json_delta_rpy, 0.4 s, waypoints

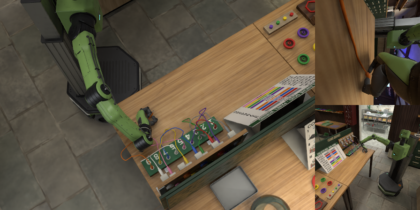R 375 -490 822, 58 53 -61, -68 73 0, 8, tips 17 31 106, 18 64 108, 7 44 74, -10 40 66. Base. Camera 481 -1100 2512, -4 36 -93, 100 -3 -6

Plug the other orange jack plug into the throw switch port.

{"arm": {"position": {"x": -1.6, "y": -0.9, "z": -2.4}, "rotation": {"roll": 0.1, "pitch": 0.1, "yaw": -0.1}, "grip": 0.00, "thumb": {"thumb_x": 0.4, "thumb_y": 4.8, "thumb_z": 0.4}, "index": {"index_x": 1.1, "index_y": -7.1, "index_z": -0.2}, "middle": {"middle_x": 0.0, "middle_y": 0.0, "middle_z": -0.2}, "ring": {"ring_x": 0.0, "ring_y": 0.0, "ring_z": 0.1}}}
